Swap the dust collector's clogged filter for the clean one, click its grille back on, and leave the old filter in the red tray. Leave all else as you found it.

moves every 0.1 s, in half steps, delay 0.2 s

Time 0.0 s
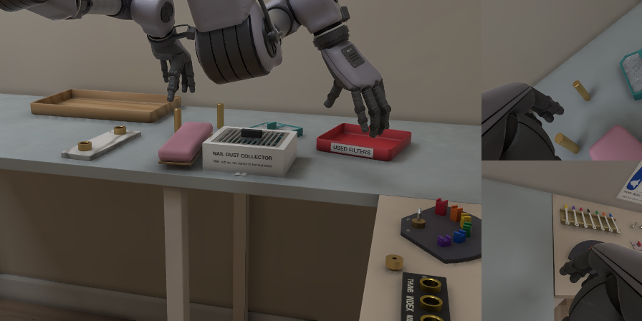C518 R554564529499595532574522436096t515488623i526605624m505606625r484606622l460602603e499525457 L465570609500600500474500404096t515512623i526395624m505394625r484394622l460398603e406506523

hold
R495500496499492498500t500503501i500497501m500496500r500496500l501497501 L498498501t500497501i500503501m500504500r500504500l501503501
R488500492494476494500t500507501i499493501m500493500r501493500l501495503 L497498503500498500500t500493501i499507501m500507500r501507500l501505503
R479502487490460491500t500510501i499490501m500490500r501491500l501493503 L492496506501494498500t500490501i499510501m500510500r501510500l501507503
R473504486487448488500t500511500i499490500m500490500r501490500l501495503 L487492509502492499500t500490500i499510500m500510500r501510500l501506503
R468504482488442484500t500510500i499491500m500489500r501490500l501495502 L483490509502490499500t500490500i499509500m500511500r501510500l501505502
R466506481488438484500t500510500i499490500m500489500r501489500l501494502 L479488513502488499500t500490500i499510500m500511500r501510500l501506502
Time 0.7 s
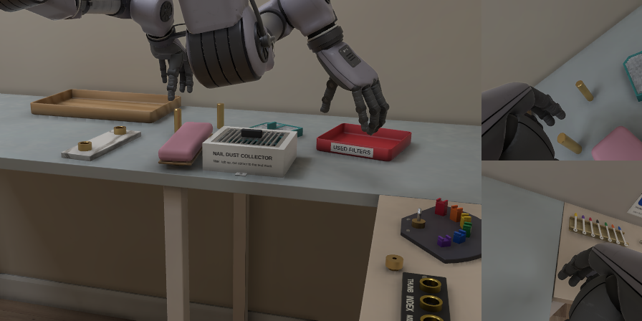C518 R551564527497596527586516451085t515497624i525596626m505597625r485597622l462596606e496526453 L464570609501600500476500403085t515503624i525404626m505403625r485403622l462404606e405506523

R468504482488440484500t500510500i499490500m500489500r501489500l502492502 L476486516502486499500t500489500i499510500m500511500r501511500l502508502
R468504482489438482500t500511500i499490500m500490500r501489500l502491502 L476486518503484497500t500489500i499510500m500510500r501511500l502509501
R468504482491440483500t500511500i499490500m500490500r501490500l502490501 L473486519503484497500t500489500i499510500m500510500r501511500l502509501
R466504481490440484500t499500500i500500499m500499500r500495500l502491500 L469488518503482497500t499500500i500500499m500501500r500505500l502508500
R468504482490440486500t500508499i500496499m500497499r500495500l502491500 L471488520505482497500t500492499i500504499m500503499r500505500l502508500
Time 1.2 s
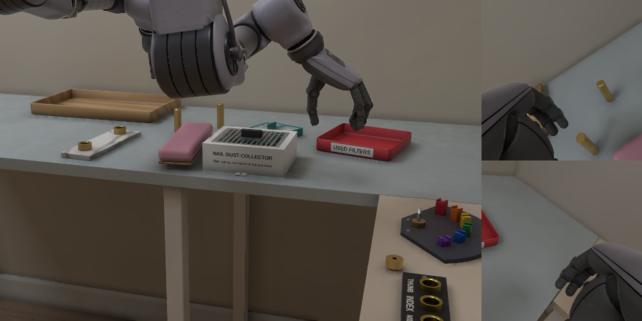C518 R543566522501599515600499503052t515513624i523580626m505580625r486580622l464584610e486527440 L458566613502600503488503401052t515487624i523420626m505420625r486420622l464417609e404508523

R468504482490438486500t500499500i500497500m500498500r500498500l500501500 L471490520505482497500t500501500i500503500m500502500r500502500l500500499
R468504480490436486500t500503500i500495500m500495500r500497500l500501500 L471492520503482497500t500497500i500505500m500505500r500503500l500501500
R468504480490438486500t500502500i500499500m500500501l500498500 L471494518502482499500t500497500i500501500m500501500l501503500
R468504482490438486500t501515498i500494499m500497499 L473494519502482499500t501484497i500506499m500503499r500501500l501504500
R468504480491438489500t500501500i500499500m500498500l500500499 L476496516503484497500t500499500i500501500m500501500l500502500
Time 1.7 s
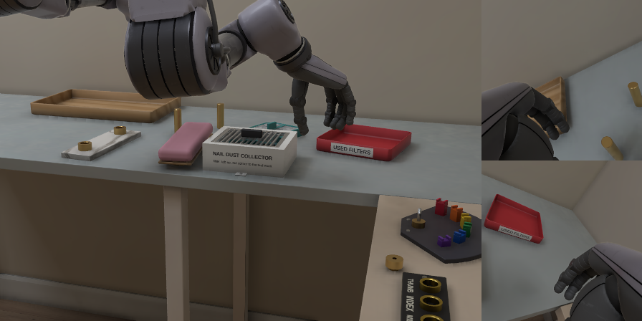C518 R534567517508599508582489556042t515518624i523574625m505575625r487574622l466577610e481524424 L451564619504600506504506400041t515482624i523426625m505426625r487427622l466423609e401508523

R467504479491436489500t500501500i500499500l500499500 L477498514503488497500t500499500i500501500
R467504477491438489500t500495501i500502501 L482500511502490499500t500506502i500498501m500500501
R470504482494446492500 L487500509502492501500
R479502487495460494500 L494498506502494501500t500502500
R488502492497474497500 L497500503
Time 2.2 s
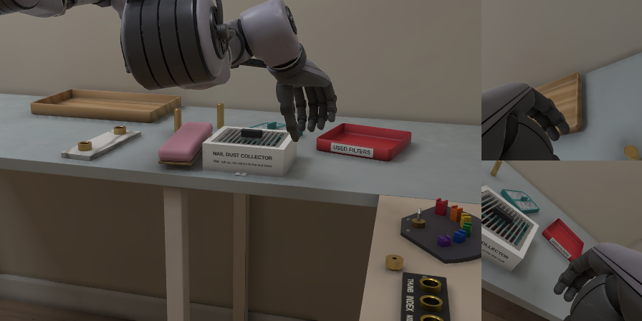C518 R526568511516599505540489591036t515522624i523573625m505573625r487573622l466574610e483519411 L445563622505599509516508402036t515478624i523427625m505427625r487427622l466426609e400508525

hold
hold
R500500500
B498500496
B493498484
B485497468
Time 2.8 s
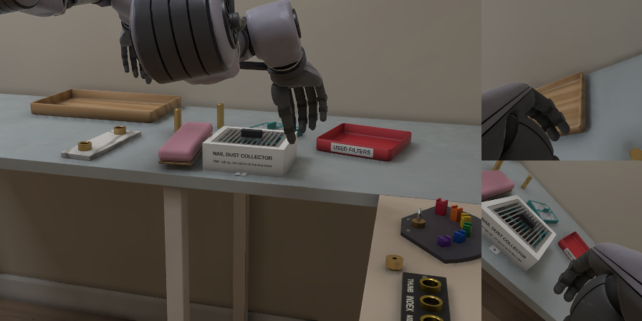C518 R524568510517598506525490596037t515521624i523573626m505573625r487573622l466574610e486516407 L444563623505599510518509402037t515479624i523427626m505427626r487427622l466426609e400508525

B478496452
B472495440
B468495431
L500498500 B465494425
B465495426
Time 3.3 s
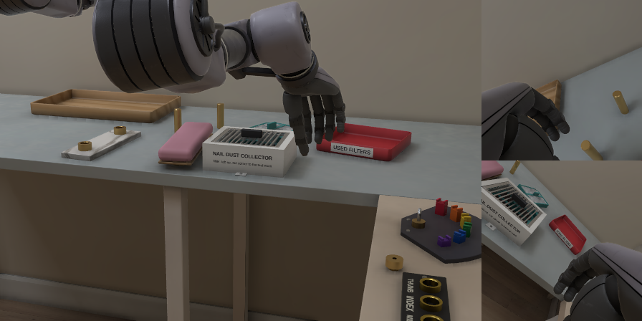C518 R529568488517598504537490592037t515521624i523573626m505573625r487573622l466574610e479516391 L464563611506599509506509401037t515479624i523427626m505427626r487427622l466426609e408508519

B467495429
B471495438
B476496449
B483497463
B491498480
